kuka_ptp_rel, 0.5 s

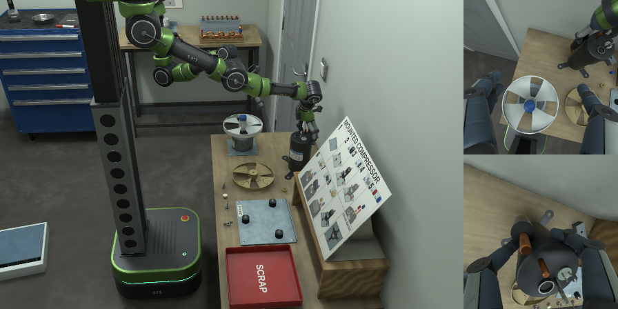R joints -7 51 28 25 -83 67, 738 -131 969, 19 -20 -96, 38 -89 26, 57, tips 0 -39 145, 12 23 144, -12 48 147. L joints -27 0 123 17 -76 117, 519 14 1100, 52 8 -85, 16 -99 0, 120, tips 0 69 146, 12 -68 147, -12 -68 147. Torso joints 771. Base. Camera 271 -1675 2017, 7 81 -59, 100 -8 1

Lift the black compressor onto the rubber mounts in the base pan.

R: PTP_REL {A1 -0.03, A2 -0.32, A3 0.60, A4 -0.19, A5 1.14, A6 3.15}
R: GRIP(60.4)
R: SET_thumb({thumb_x 0.0, thumb_y -16.4, thumb_z 2.0})
R: SET_index({index_x 0.0, index_y 1.8, index_z -0.1})
R: SET_middle({middle_x 0.0, middle_y 28.0, middle_z 3.9})
